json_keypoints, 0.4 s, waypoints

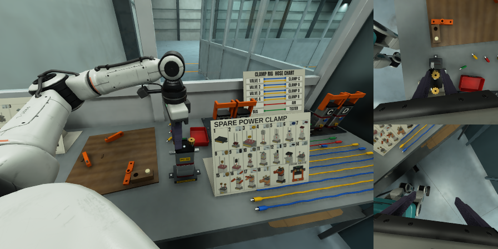R 260 -310 327, 0 0 -100, 0 -100 0, 128. L 404 287 206, 0 0 -100, 61 79 0, 33. Base. Head 36 36. Camera 141 51 539, 65 48 -59, 59 -81 0
{"right": {"points": [259.5, -310.5, 447.4, 259.7, -236.4, 327.5, 259.5, -384.4, 327.4]}, "left": {"points": [404.3, 287.3, 325.7, 420.1, 308.4, 205.6, 387.5, 266.0, 205.8]}, "base": [0.0, 0.0, 0.000], "head": [0.629, 0.630]}

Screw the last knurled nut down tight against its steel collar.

{"left": {"points": [404.1, 287.4, 325.7, 405.6, 313.8, 205.6, 401.6, 260.5, 205.8]}, "head": [0.629, 0.631]}
